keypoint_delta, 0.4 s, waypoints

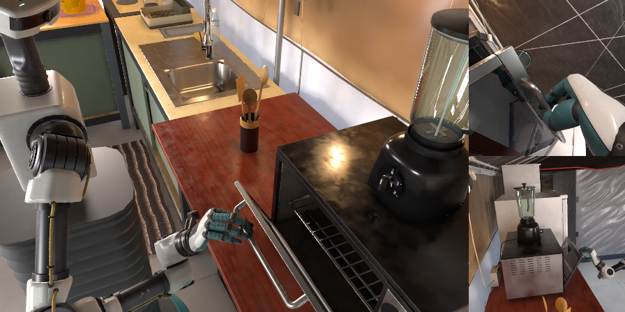R 27 668 586, 97 -6 -24, -6 -100 -2, 0, tips 18 38 123, 21 49 124, 5 57 125, -13 53 121, -28 51 109. Camera 886, 0 62 79, 100 0 0

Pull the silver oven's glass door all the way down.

R444591480494473481491483479t503537479i498481490m500488495r501493497l500501499
